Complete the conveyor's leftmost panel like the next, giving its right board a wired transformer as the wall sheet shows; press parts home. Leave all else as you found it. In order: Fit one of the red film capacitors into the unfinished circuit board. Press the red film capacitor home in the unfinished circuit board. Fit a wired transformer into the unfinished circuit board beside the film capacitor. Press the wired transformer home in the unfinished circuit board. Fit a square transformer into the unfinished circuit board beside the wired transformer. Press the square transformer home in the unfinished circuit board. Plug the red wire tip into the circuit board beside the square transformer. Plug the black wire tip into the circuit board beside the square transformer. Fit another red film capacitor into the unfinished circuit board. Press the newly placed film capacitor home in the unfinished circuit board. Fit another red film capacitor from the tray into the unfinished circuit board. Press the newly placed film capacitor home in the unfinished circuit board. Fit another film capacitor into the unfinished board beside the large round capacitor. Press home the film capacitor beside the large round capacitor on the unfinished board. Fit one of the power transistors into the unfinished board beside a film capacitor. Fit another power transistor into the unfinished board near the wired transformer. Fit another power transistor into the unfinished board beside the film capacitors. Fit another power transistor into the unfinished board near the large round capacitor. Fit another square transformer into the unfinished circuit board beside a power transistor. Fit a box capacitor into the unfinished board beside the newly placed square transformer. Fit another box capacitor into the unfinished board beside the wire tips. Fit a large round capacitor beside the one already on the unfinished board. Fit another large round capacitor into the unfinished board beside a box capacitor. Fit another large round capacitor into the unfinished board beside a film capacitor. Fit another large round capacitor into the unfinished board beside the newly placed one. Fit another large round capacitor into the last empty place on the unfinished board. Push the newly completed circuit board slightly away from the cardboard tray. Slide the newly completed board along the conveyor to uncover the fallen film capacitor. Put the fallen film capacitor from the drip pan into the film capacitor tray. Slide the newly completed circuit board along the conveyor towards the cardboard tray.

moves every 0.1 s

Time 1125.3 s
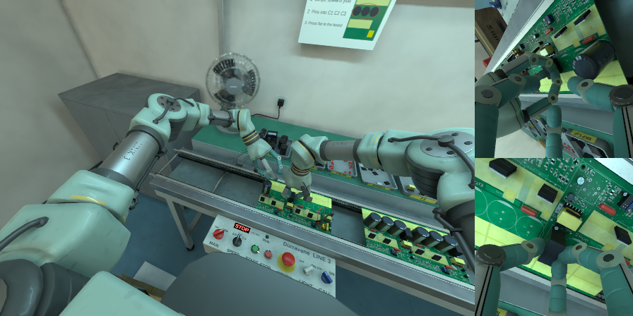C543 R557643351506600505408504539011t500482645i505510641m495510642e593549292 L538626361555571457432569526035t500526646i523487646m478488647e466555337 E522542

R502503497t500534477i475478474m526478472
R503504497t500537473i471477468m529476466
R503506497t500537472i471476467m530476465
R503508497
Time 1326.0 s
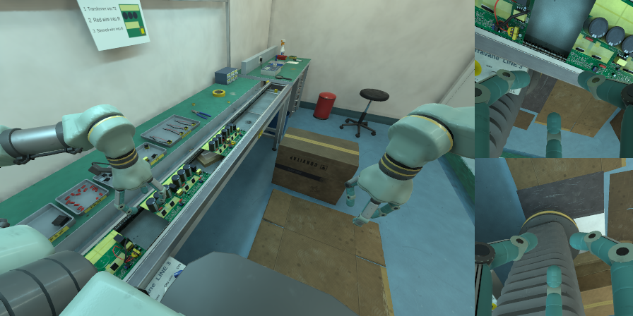C541 R581599313500600501536500407042t500471646i525514647m475515647e623516270 L436608329500600500450500587060t500538646i533481647m467481647e377553304 E522542

L502505563500467500500e503499506
L503506564500467500500e503502507
L502505554500472500500
L501503541500478500500
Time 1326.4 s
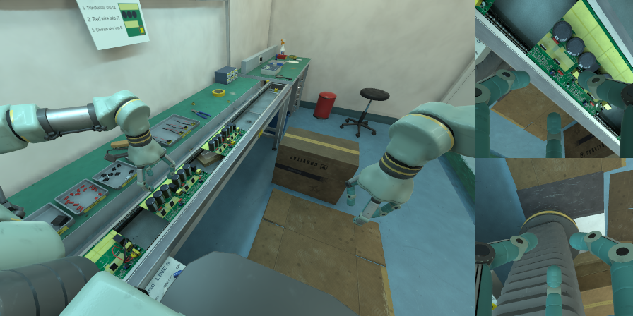C541 R581599313500600500536500407042t500471646i525514647m475515647e623516270 L436609350500600500420500561060t500538646i533481647m467481647e383547314 E522542

L500502523501488500500
L501502510500495500500
L501501503
hold
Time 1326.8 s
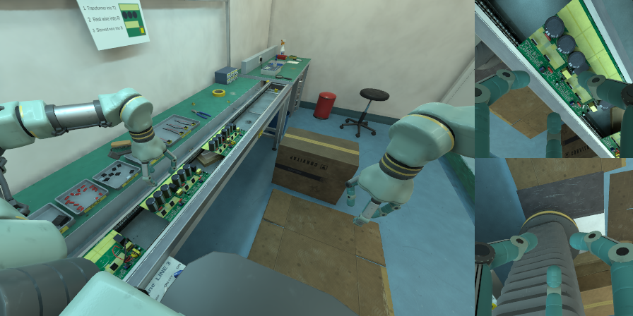C541 R581599313500600501536500407042t500471646i525514647m475515647e623516270 L436610353501600500416500554060t500538646i533481647m467481647e385546317 E522542

hold
hold
hold
L501501503
L501502504
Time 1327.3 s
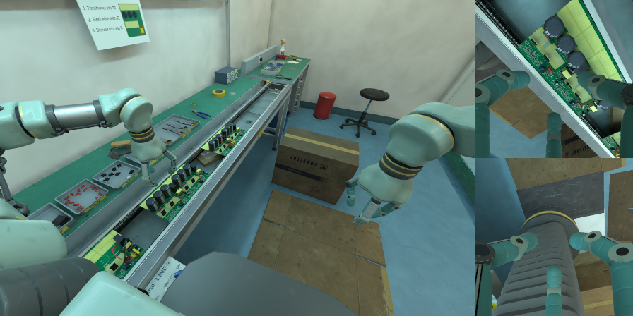C541 R581599313500600500536500407042t500471646i525514647m475515647e623516270 L436610354501600500416500554060t500538646i533481647m467481647e385546316 E522542

hold
hold
hold
L483502490500491501500
